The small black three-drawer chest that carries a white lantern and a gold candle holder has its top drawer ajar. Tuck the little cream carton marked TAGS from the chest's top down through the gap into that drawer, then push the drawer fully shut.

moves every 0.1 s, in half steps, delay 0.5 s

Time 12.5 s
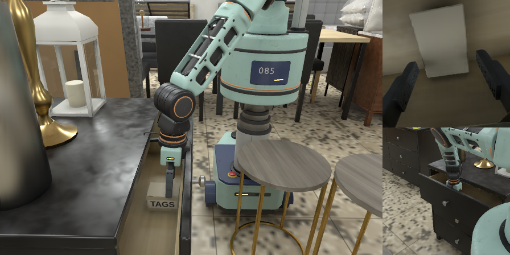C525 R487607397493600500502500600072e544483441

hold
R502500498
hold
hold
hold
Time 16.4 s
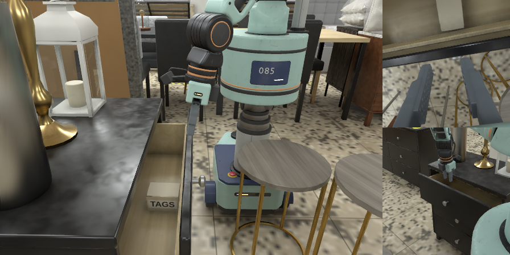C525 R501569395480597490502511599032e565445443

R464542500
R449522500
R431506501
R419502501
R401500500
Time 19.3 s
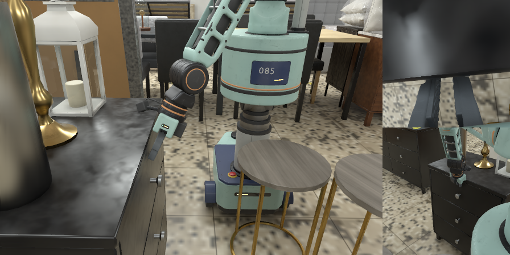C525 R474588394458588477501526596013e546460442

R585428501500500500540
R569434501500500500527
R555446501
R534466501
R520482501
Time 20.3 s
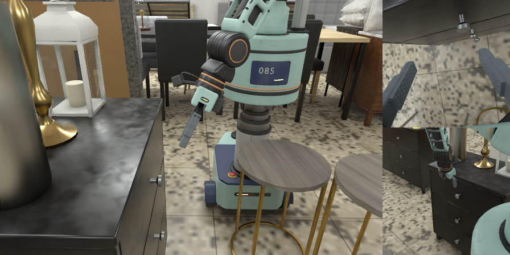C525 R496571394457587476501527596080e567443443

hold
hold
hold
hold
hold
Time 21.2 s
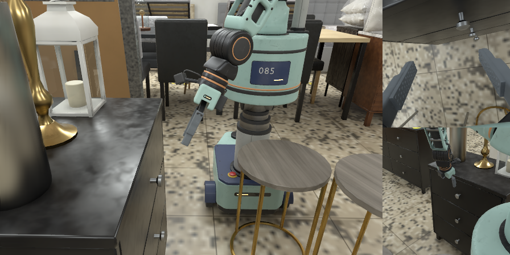C525 R497571394457587476501527596080e569443443

done
